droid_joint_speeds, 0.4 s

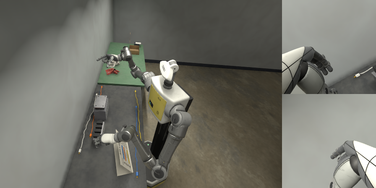R joints -12 60 73 133 -111 81 -84, 403 -496 1470, 86 39 -31, 43 -90 4, 74, tips 9 -10 133, 17 112 134, 7 47 80, -11 44 72. L joints 25 25 -38 132 9 -81 40, 568 61 1149, 28 -20 -94, -88 33 -34, 43, tips 14 -21 134, 25 -80 135, 6 -81 135, -11 -81 131. Torso joints 915. Base. Camera 642 624 2108, -39 -65 -65, -90 43 10

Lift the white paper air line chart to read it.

[0.00, 0.00, 0.00, 0.00, 0.00, 0.00, 0.00, 0.29, 0.000, 0.000, 0.000, 0.000, 0.000, 0.000, 0.000, 0.000, 0.000, 0.000, 0.000, 0.000, -0.11, -0.19, 0.50, 0.00, 0.99, -0.63, 0.57, 0.59, 0.000, 0.000, 0.000, 0.000, 0.000, 0.000, 0.000, 0.000, 0.000, 0.000, 0.000, 0.000, 0.000, 0.000, 0.000, 0.000]
